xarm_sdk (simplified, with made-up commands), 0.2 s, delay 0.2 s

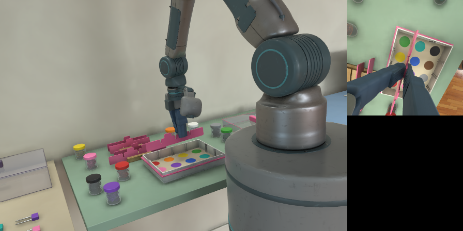R 494 15 99, -1 -3 -100, -100 8 0, 2. Base. Camera -428 563 482, 84 -47 -28, -51 -85 -10
arm.set_servo_cartesian([494.3, 15.0, 98.9, 179.8, -1.5, -94.7])
arm.set_gripper_position(19)
base.move(0.0, 0.0, 0.0)

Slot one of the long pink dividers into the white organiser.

arm.set_servo_cartesian([482.8, 8.9, 92.2, 179.4, -1.8, -94.6])
arm.set_gripper_position(3)
